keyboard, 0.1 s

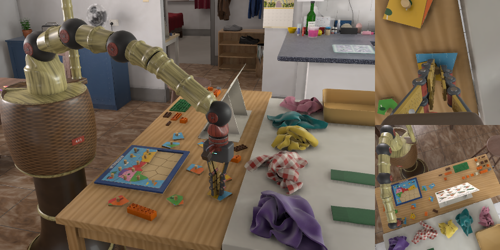R 85 696 1104, 0 100 0, 86 0 -51, 9. Base. Camera 725, -1 38 92, 100 3 0

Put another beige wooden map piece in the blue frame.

> r12 x9
